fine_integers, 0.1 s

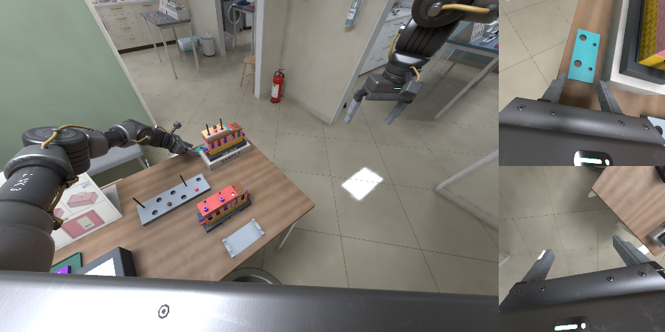R 560 -337 1155, 0 0 -100, 0 100 0, 110. L 715 319 838, 41 -49 -77, -77 -64 0, 58. Base. Camera 125 3 1459, 62 3 -78, 4 -100 0
56015,-33675,115474,0,-31416,1,11000,71520,31908,83838,24540,-11459,8891,5809,0,0,0

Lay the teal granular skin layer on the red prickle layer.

56037,-33688,115457,0,-31415,-2,11000,72185,31221,82653,24551,-11455,8899,5809,-2,2,-3
